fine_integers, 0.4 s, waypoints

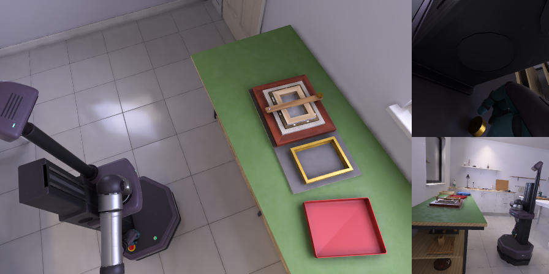R -30 -144 276, 28 -14 -95, 44 90 0, 25, tips 15 19 124, 15 75 126, 6 44 74, -10 40 66, -21 39 60. Base. Camera 401 -455 1989, 12 43 -90, 94 -35 -4
-3045,-14424,27601,6466,27602,-1025,2484,1521,1927,12416,1511,7466,12564,608,4357,7397,-962,4047,6570,-2143,3908,5966,0,0,0

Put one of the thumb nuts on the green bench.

-3067,-14363,27527,6664,27520,-1054,1667,1521,2427,12416,1511,6866,12564,597,4382,7295,-976,4021,6555,-2088,3926,5861,-75,-3,-4
